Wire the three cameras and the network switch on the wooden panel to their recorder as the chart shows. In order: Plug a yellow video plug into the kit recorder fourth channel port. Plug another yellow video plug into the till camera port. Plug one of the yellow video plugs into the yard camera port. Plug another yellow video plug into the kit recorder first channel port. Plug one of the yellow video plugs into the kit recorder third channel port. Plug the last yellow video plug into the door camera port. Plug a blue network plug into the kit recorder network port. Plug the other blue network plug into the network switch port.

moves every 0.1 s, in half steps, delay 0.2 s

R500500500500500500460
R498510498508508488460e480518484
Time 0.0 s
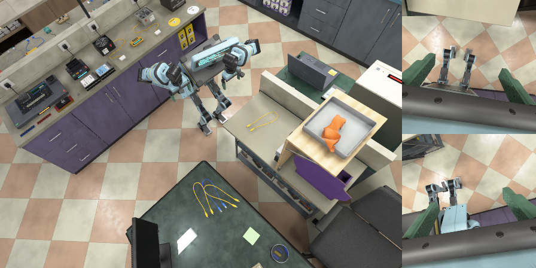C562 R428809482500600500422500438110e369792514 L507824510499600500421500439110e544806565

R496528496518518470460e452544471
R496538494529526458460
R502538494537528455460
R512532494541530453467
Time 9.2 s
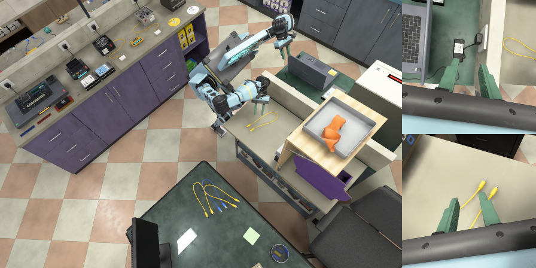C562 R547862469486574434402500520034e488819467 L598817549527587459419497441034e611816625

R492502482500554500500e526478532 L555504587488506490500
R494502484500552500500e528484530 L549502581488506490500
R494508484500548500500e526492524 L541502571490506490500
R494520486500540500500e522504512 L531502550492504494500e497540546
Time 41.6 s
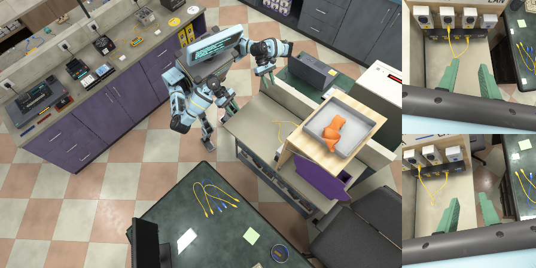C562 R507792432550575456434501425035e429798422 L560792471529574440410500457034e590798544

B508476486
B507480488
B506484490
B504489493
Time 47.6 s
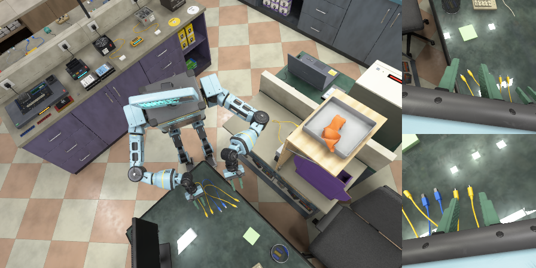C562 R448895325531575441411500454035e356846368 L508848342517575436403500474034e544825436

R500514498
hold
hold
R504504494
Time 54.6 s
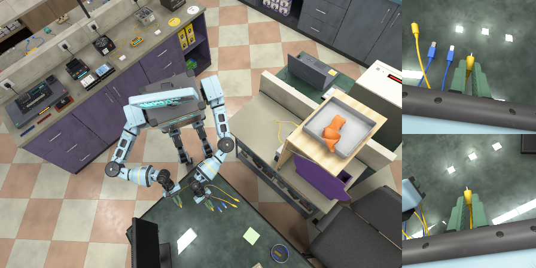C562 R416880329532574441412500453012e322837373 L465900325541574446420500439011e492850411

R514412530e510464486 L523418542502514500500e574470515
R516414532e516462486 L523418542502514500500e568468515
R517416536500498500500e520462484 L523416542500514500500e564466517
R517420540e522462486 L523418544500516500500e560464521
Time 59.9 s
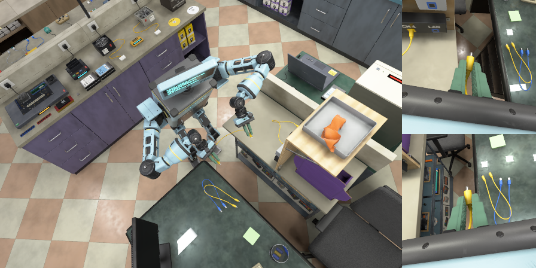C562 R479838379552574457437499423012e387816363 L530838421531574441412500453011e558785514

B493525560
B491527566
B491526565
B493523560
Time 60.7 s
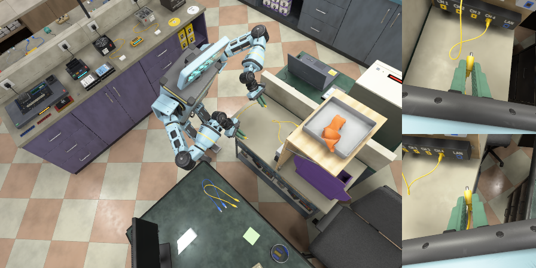C562 R522838419563574475464499407012e439816375 L557838475548574453431500428011e555785571

hold
hold
hold
hold
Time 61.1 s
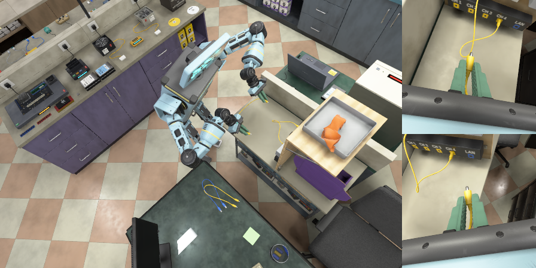C562 R525838423564574478467500405012e444816377 L559838480550574455433500426011e553785577

hold
hold
hold
hold
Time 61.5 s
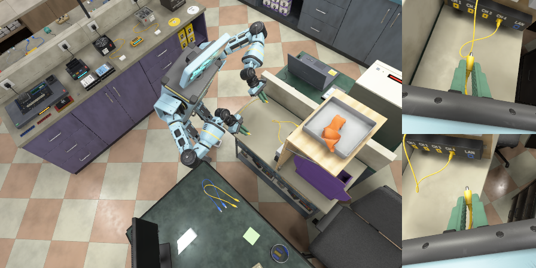C562 R525838424564574478467500405012e444816377 L559838480550574455433500426011e553785577

hold
hold
R512502504500504500500 L512508498
R528504510500508500500 L526520496500502500500
R548508517500516502500 L546536497
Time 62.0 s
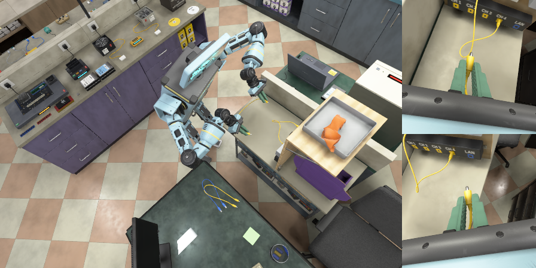C562 R525838424564574478467500406012e444816377 L559838480550574455433500426011e553785577

R566510523500522502500 L562548495500504500500
R580512529502526500500 L574558493500506500500
R588512531502528500500 L582566493500506500500e510536500
R590514531500530502500e589492577 L586566491500506500500
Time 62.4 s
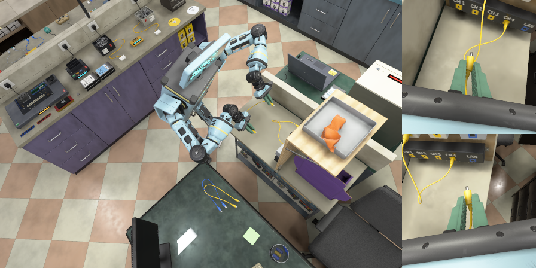C562 R537840428559575470455500411012e456816383 L570847479548575454431500427011e555790578

R588514531500530502500e583490583 L586566489502506500500
R582512529500528500500 L582562485500506500500
R570510525500524500500 L576560477500504500500
R552506519500518500500 L569552465
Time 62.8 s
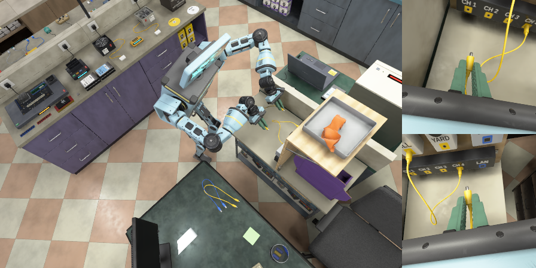C562 R556843434550576458436500423012e475815399 L589861476546575453428500430011e557798576

R534504513500510500500 L561546455500502500500
R516502504500504498500 L555538447e505522430
L551532445
L543526451
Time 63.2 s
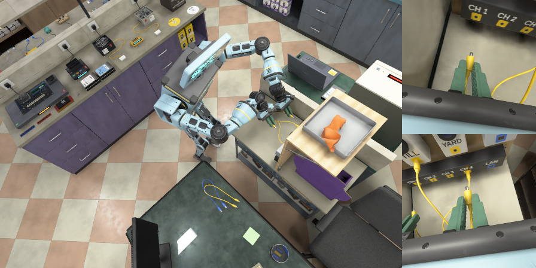C562 R566844438545576452427499431012e485815413 L603873469545575452427500432011e559805566

L533522462
L522512472
L512506482
L506502492
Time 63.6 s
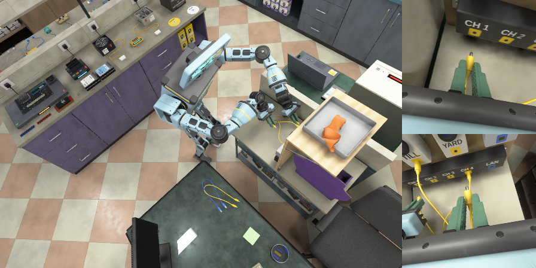C562 R567844438545575452427500431012e485815413 L612878459545575452427500432011e559811553

hold
L500500500
hold
L500500500
L504498496
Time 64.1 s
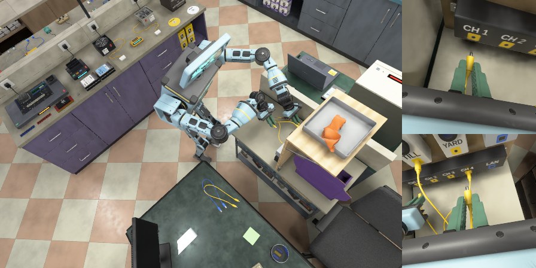C562 R567844438545575452427500431012e485815413 L613879458545575452427500432011e559812550

L508498494
L510496490
L514494486500498500500
L512496486
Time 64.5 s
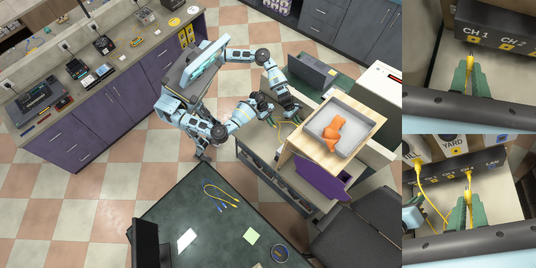C562 R566844438545575452427500431012e485815413 L615878457545575452427500432011e559812549

L510500490
L508500494
L504500496
hold
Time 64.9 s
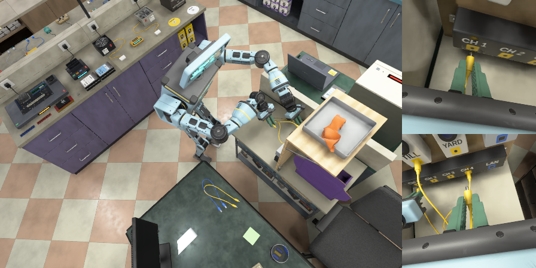C562 R566844438545575452427500431012e485815413 L617878454545575452428500431011e558814545

hold
L500498500
L502498500
L502498500
hold
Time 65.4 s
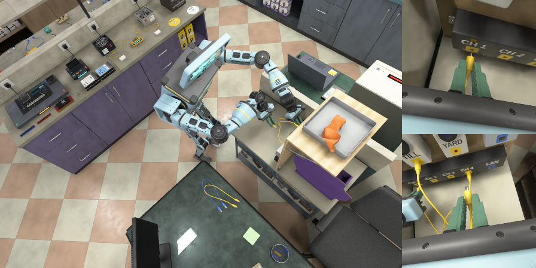C562 R566844438545575452427500431012e485815413 L617878454545575452428500431011e558814544

hold
L500498498
L502498496
L504500494
L506502494
L508500492
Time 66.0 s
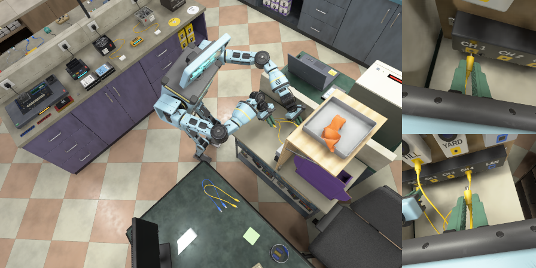C562 R566844438545575452427500431012e485815413 L618877453546575452428500431011e558814544

L510498488
L512498486
L514498486
L514496486
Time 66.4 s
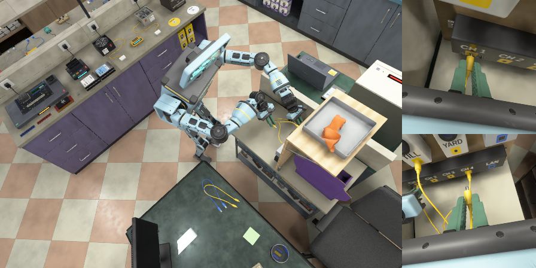C562 R566844438545575452427500431012e485815413 L619877452545576453428500431011e557815542

L514496486
hold
hold
hold
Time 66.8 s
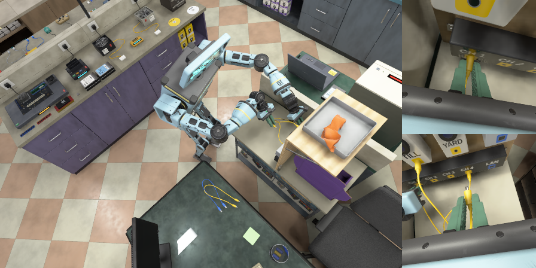C562 R566844438545575452427500431012e485815413 L620877451544576453428500431011e557816540

L504498494e500492498
L500500500
L498500500498500498500
R500502500
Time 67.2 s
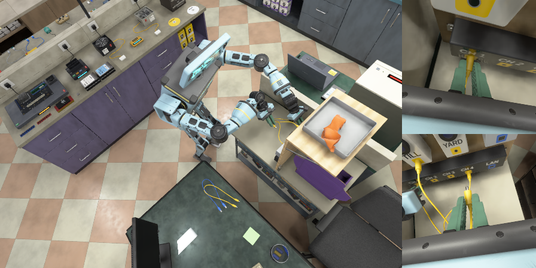C562 R566844438545575452427500431012e485815413 L620877451545576453428500431011e557815540

hold
hold
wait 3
L496500500
hold
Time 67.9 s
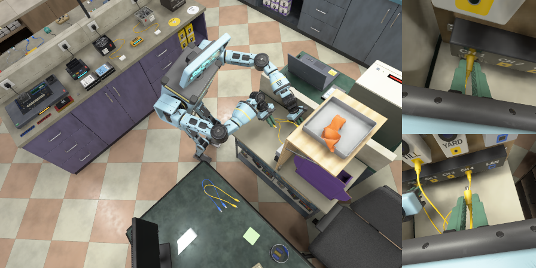C562 R567844438545575452427500431012e485815413 L620877451546575452428500431011e557815540

hold
L500500500500500500500
hold
hold
hold
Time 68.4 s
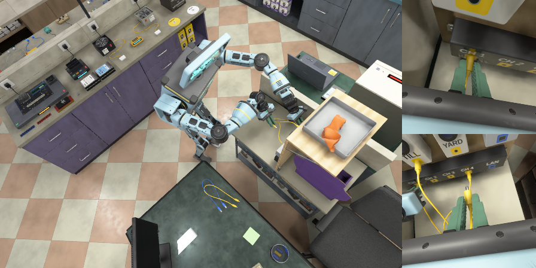C562 R567844438545575452427500431012e485815413 L620877451546575453428500431011e557815540

L498500500500500500523
hold
hold
L500498500
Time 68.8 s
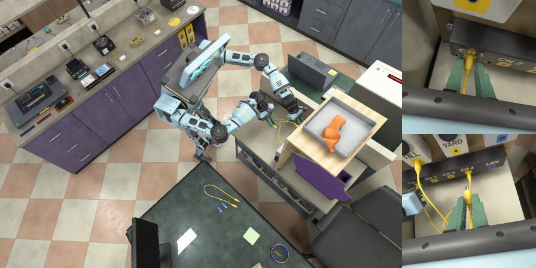C562 R567844438545575452427500431012e485815413 L620878451546575453428500431028e557815540

hold
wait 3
L498496502
R504502498 L494488508
R510506494 L488478514
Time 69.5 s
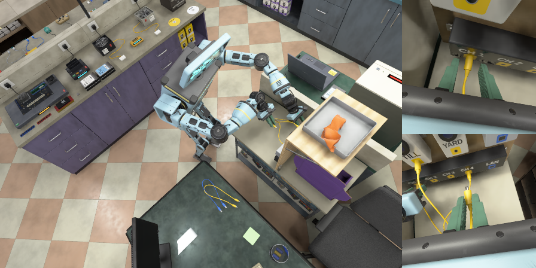C562 R567844438545575452427500431012e485815413 L620877451546575453428500431034e557815540

R520512488 L482468522
R530516482 L474460530
R540520477502500500500 L469452540
R544520469 L467448550e503452566
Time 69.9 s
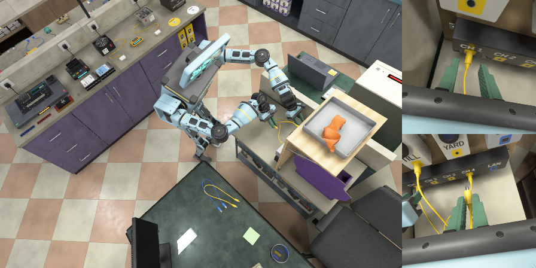C562 R570846436545576452427500431012e486816414 L616872455546575453428500431034e558810545

R540514469500500500500 L463444557e499452574
R536508471 L461440563e495456578
R526502478 L463438565
R516504486 L465436565
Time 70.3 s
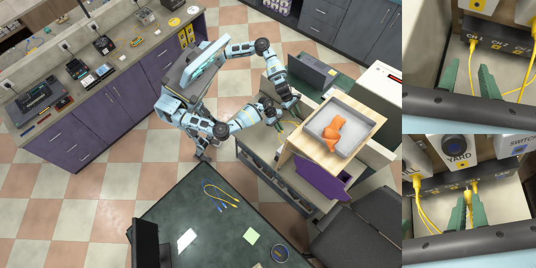C562 R579849429544576453427500432012e488817418 L608860466546575452428500431034e559801560

R508502492 L469432562
R504500498 L475424558500502500500
L479426552e477470562
R500500500 L483434546e479474546
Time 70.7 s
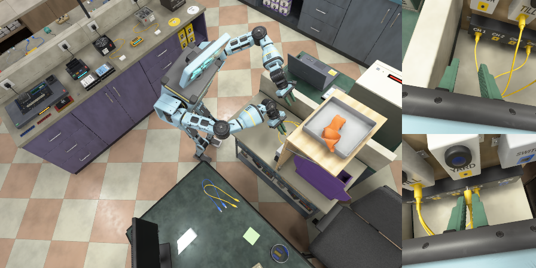C562 R582850427545576453427500431012e488817420 L601845480546575452428500431034e556794577

L489448534e483482534
L494466522
L498480510
hold
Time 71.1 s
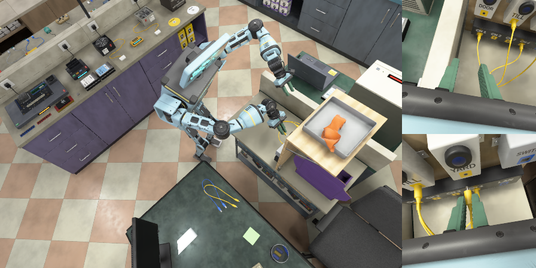C562 R582850427545576453427500431012e489817420 L598832489546575452427500431034e552789588

L500500500
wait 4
L502500500
hold
hold
R504500494
R506500490
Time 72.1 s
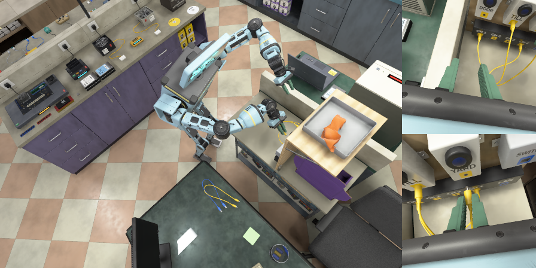C562 R582850427545576453427500431012e489817420 L597831489545575452427500431034e551788589

R510500486
R512500482500498500500
R510498486
R504498492
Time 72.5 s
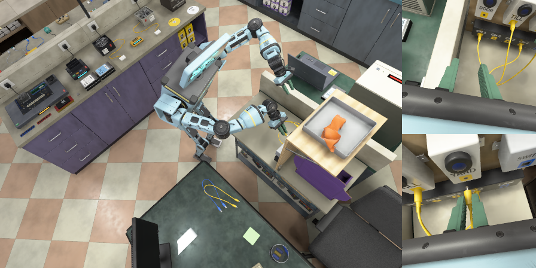C562 R584850425545576453427500432012e489817421 L597831489545575452427500431034e551788589

R502500498
hold
hold
hold
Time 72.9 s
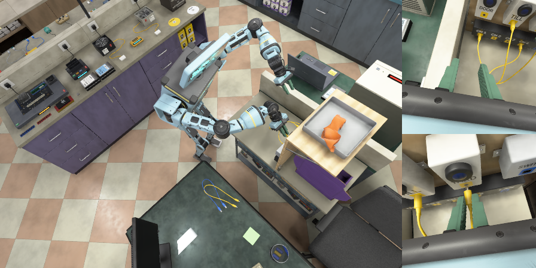C562 R585850423545576453428500431012e489816421 L597831489545575452427500431034e551788589

hold
R502500498
R504500496
R506498494
R508498492
R510498488
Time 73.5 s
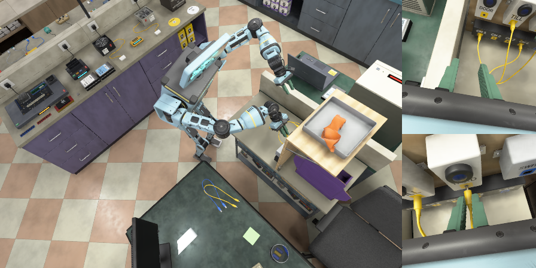C562 R586850422545576453428500431012e489817421 L597831489545575452427500431034e551788589

R512498486
R514496484 L502502500
R514496482
R514498482
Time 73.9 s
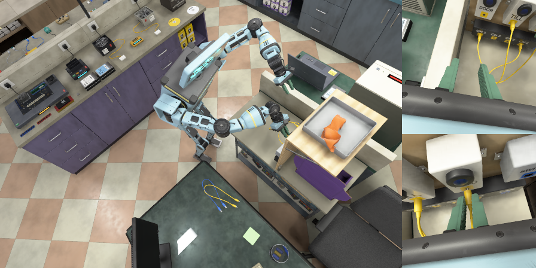C562 R587850422544577454428500431012e490816423 L597831490546575452427500431034e551788589

R512498484
hold
hold
R504500494
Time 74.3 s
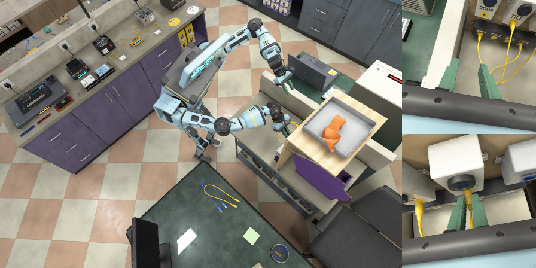C562 R588849421544577454428500431012e490816424 L597831490546575452427500431034e551788589

R498502500
R496502500
hold
hold
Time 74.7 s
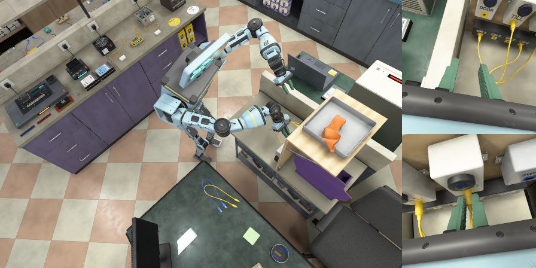C562 R587849421545576454428501431012e490816423 L598831490545575452427500431034e551788589

R498502500
R498502500500502502523
hold
hold
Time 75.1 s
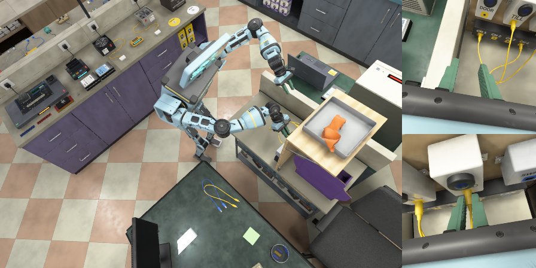C562 R587849421546576453428501431012e490816422 L598831490545575452427500431034e551788589

hold
hold
R502500500
hold
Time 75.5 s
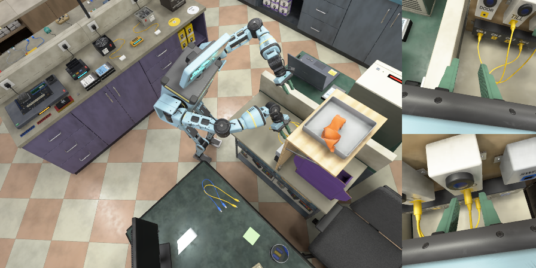C562 R587850421545576453427500431035e490816423 L597831490545575452427500431034e551788589

R500498502
R496494504
R490484508 L494500498
R484474516e494482488 L484502496
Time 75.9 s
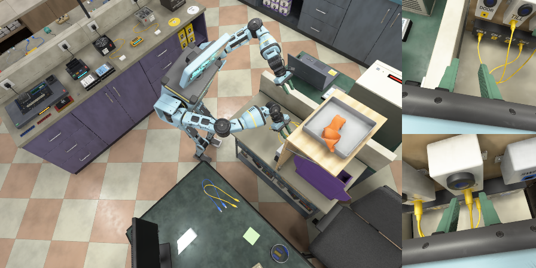C562 R587849421545576453427500431035e490816423 L598831490545575452427500431034e551788589

R478464526 L466506489498498500500
R469458534 L446510485
R457460541 L426514481500496500500
R447460545500498500500 L414512477500494498500
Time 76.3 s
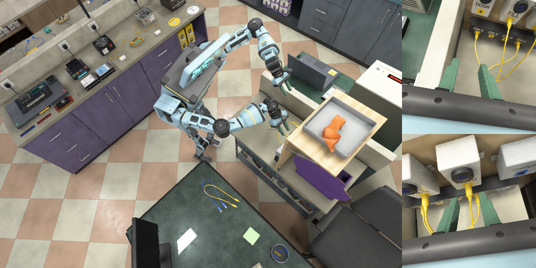C562 R583843425545576453427500431035e489813421 L592832488546575452428500431034e551787589

R437470535500492500500e479490458 L408514473498494498500e502482472
R426480523500488500500e469494444 L406516473498496500500e503478464
R416492501500482500500e455506425 L412516475500496502500
R412498485500478500500e441512415 L424512479500496500500
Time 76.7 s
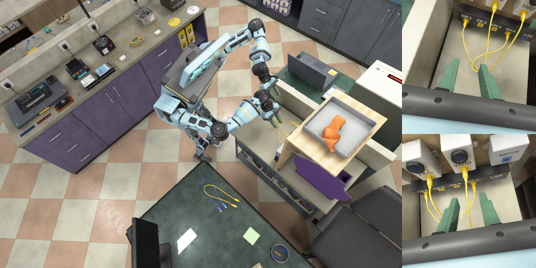C562 R571836434547576454430500428035e486811415 L574835483549574453431500428034e551785585

R408508475500476500500e429518411 L444512485
R408504471500474500500e421514417 L466504489500498500500
R406508471500472502500e413516421 L482504496
R408506471500474500500e409514429
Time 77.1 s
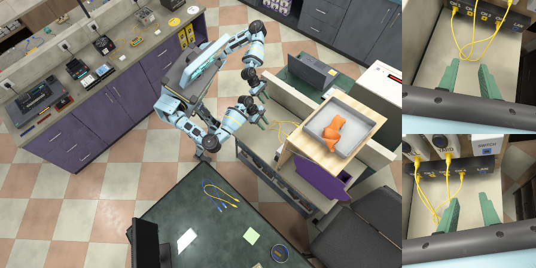C562 R551836431555575463444500417035e474812397 L559838479550574455432500426034e552782577

R414508473500476500500 L500502500
R426504477500478500500
R444504483500482502500
R464502489500490502500
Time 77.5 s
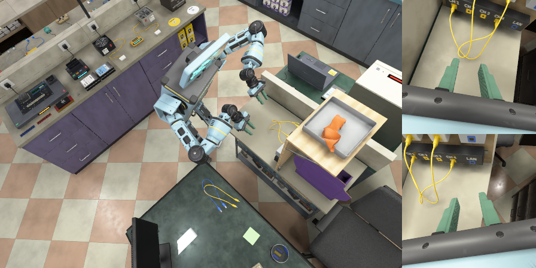C562 R532837425561574473460500408035e455816382 L558838479550574455433500426034e552781575

R482502494500496502500
R494502498500498500500
hold
hold
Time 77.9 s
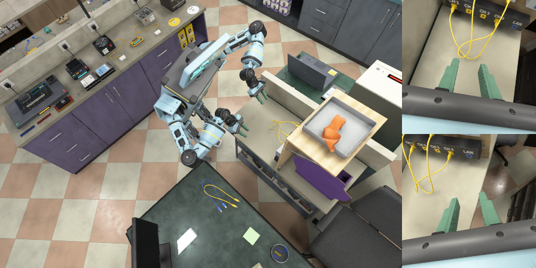C562 R525838423562575478467500406035e444817377 L558838479550574455433500426034e552781575

hold
B500497496
B501492489
B502487480
L498500494500500500500 B502482473
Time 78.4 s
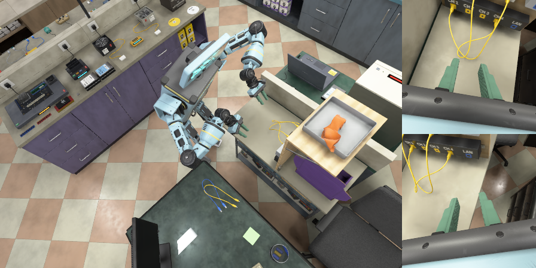C562 R524838422562575477466499406035e443817376 L557838478549574454432500426034e552781574

R500500496 L498500496 B502477466
B503472460
B503469455
B503467451
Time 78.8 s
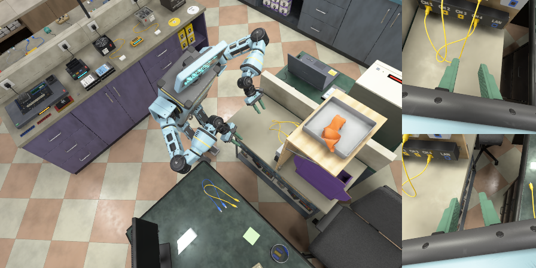C562 R511838406560575472458500409035e429817369 L550838459545574450426500433034e553781558

B503465448
B503464446
B503464446
B503464447
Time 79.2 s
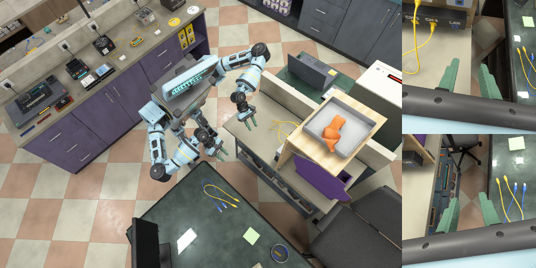C562 R487838382555575463445500417035e402817358 L533838428537574444417500445034e552781527

B503466450
B503469454
B503472458
B502476464
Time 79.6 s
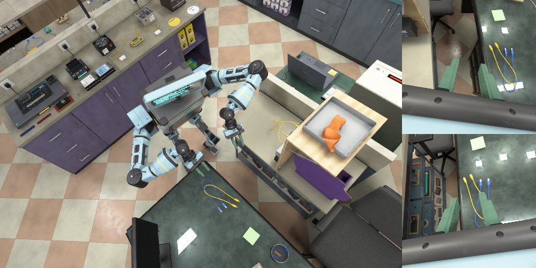C562 R458838361549575455432500426035e370817351 L511838399528574439409500459034e545781494

B502480470
B502485478
B501490485
B500495493
